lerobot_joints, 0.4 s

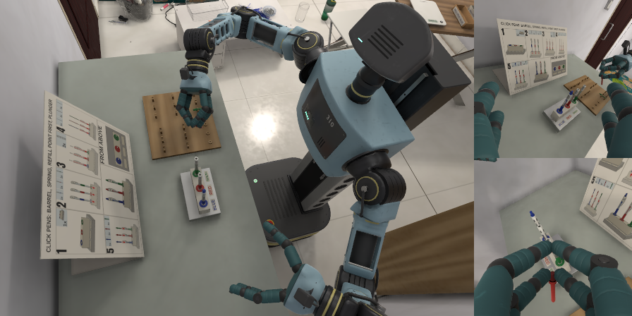R joints 64 59 -48 116 -71 57 -95, 476 -73 221, 25 83 -50, 86 -42 -28, 0, tips 18 -7 130, 19 6 131, -19 9 132, -19 -10 132. L joints 21 45 37 117 -77 93 -91, 434 320 307, 61 -73 -30, -66 -68 32, 112, tips 19 66 131, 19 -66 131, -19 -66 131, -19 66 131. Torso joints 539. Base. Camera 556 362 875, -23 -41 -88, -96 27 12
{"right_j1.pos": 64.1, "right_j2.pos": 58.7, "right_j3.pos": -48.2, "right_j4.pos": 116.0, "right_j5.pos": -71.2, "right_j6.pos": 56.5, "right_j7.pos": -95.4, "right_grip.pos": 0, "right_thumb_x.pos": 18.4, "right_thumb_y.pos": -7.3, "right_thumb_z.pos": 130.5, "right_index_x.pos": 18.6, "right_index_y.pos": 5.6, "right_index_z.pos": 130.5, "right_middle_x.pos": -18.6, "right_middle_y.pos": 8.7, "right_middle_z.pos": 131.8, "right_ring_x.pos": -18.6, "right_ring_y.pos": -9.9, "right_ring_z.pos": 131.9, "left_j1.pos": 20.7, "left_j2.pos": 45.1, "left_j3.pos": 36.8, "left_j4.pos": 117.2, "left_j5.pos": -77.5, "left_j6.pos": 93.1, "left_j7.pos": -91.5, "left_grip.pos": 100, "left_thumb_x.pos": 18.6, "left_thumb_y.pos": 66.1, "left_thumb_z.pos": 131.0, "left_index_x.pos": 18.6, "left_index_y.pos": -66.1, "left_index_z.pos": 131.0, "left_middle_x.pos": -18.6, "left_middle_y.pos": -66.1, "left_middle_z.pos": 131.0, "left_ring_x.pos": -18.6, "left_ring_y.pos": 66.1, "left_ring_z.pos": 131.0, "t1.pos": 539.5, "forward.pos": 0.0, "left.pos": 0.0, "turn_left.pos": 0.0}

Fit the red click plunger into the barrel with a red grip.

{"right_j1.pos": 55.6, "right_j2.pos": 36.0, "right_j3.pos": -43.7, "right_j4.pos": 102.8, "right_j5.pos": -62.2, "right_j6.pos": 50.1, "right_j7.pos": -132.6, "right_grip.pos": 0, "right_thumb_x.pos": 18.4, "right_thumb_y.pos": -4.6, "right_thumb_z.pos": 129.5, "right_index_x.pos": 18.6, "right_index_y.pos": 1.2, "right_index_z.pos": 128.7, "right_middle_x.pos": -18.6, "right_middle_y.pos": 0.7, "right_middle_z.pos": 128.7, "right_ring_x.pos": -18.6, "right_ring_y.pos": -2.6, "right_ring_z.pos": 128.5, "left_j1.pos": 20.6, "left_j2.pos": 45.0, "left_j3.pos": 36.9, "left_j4.pos": 117.3, "left_j5.pos": -77.5, "left_j6.pos": 93.1, "left_j7.pos": -91.5, "left_grip.pos": 100, "left_thumb_x.pos": 18.6, "left_thumb_y.pos": 66.1, "left_thumb_z.pos": 131.0, "left_index_x.pos": 18.6, "left_index_y.pos": -66.2, "left_index_z.pos": 131.0, "left_middle_x.pos": -18.6, "left_middle_y.pos": -66.2, "left_middle_z.pos": 131.0, "left_ring_x.pos": -18.6, "left_ring_y.pos": 66.2, "left_ring_z.pos": 131.0, "t1.pos": 539.5, "forward.pos": 0.0, "left.pos": 0.0, "turn_left.pos": 0.0}
